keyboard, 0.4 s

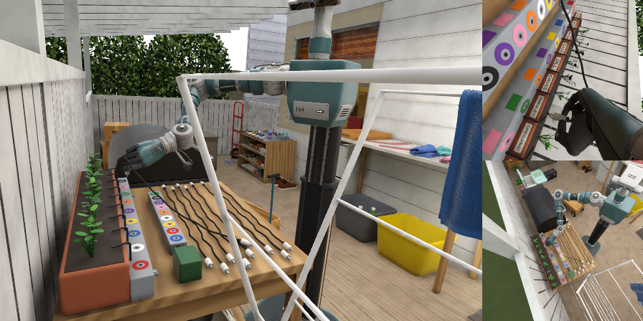R -362 283 917, -90 45 1, -2 -2 -100, 1, tips 17 35 106, 18 58 108, 6 45 62, -10 43 56, -22 42 51. Base. Camera 421, 2 25 97, 100 -6 0

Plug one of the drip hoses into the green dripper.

> a1 f10 w1 i1 x1 thumb -1 -8 5 index -2 7 5
